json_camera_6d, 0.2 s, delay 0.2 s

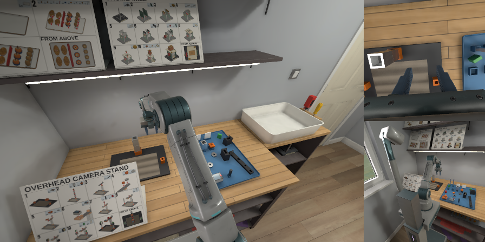R -187 69 885, -4 72 70, 96 -16 22, 47. Base. Camera 775, 0 -81 -59
{"arm": {"position": [-0.187, 0.069, 0.885], "rotation": [-0.272, -0.680, 0.681, 0.961, -0.161, 0.223], "gripper": 0.047}, "base": [0.000, 0.000, 0.000]}

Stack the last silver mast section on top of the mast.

{"arm": {"position": [-0.071, 0.077, 0.900], "rotation": [-0.281, -0.676, 0.681, 0.959, -0.173, 0.225], "gripper": 0.047}, "base": [0.000, 0.000, 0.000]}
